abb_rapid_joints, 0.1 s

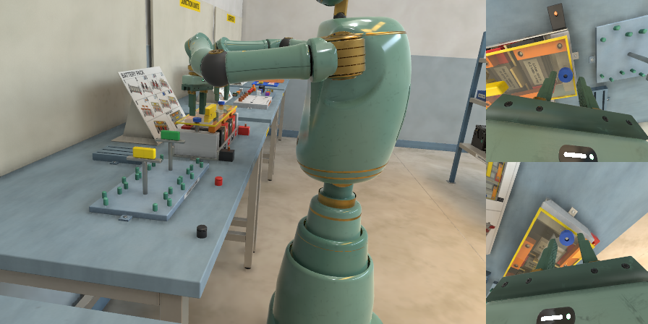R joints 99 62 -95 90 124 -106 101, 501 -396 156, 0 0 -100, -64 -77 1, 40. L joints 87 9 -77 81 122 -124 -91, 497 7 163, 1 1 -100, 40 91 1, 40. Torso joints 344. Base. Camera 153 1243 397, 14 -94 -30, -99 -16 5
T_ROB_R: MoveAbsJ [99.3,62.0,-95.5,90.1,124.5,-105.6,101.1], vmax, fine, tool0;
T_ROB_R: g_MoveTo 39.7;
T_ROB_L: MoveAbsJ [86.8,9.3,-76.8,81.3,121.5,-124.4,-90.5], vmax, fine, tool0;
T_ROB_L: g_MoveTo 40.2;
Set_torso [344.3];
Set_base [0.0,0.0,0.0];

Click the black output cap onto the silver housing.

T_ROB_R: MoveAbsJ [103.4,65.6,-95.3,96.2,128.7,-110.8,103.7], vmax, fine, tool0;
T_ROB_L: MoveAbsJ [89.0,15.6,-77.6,88.6,125.6,-124.9,-86.1], vmax, fine, tool0;
Set_base [-0.1,0.0,0.0];
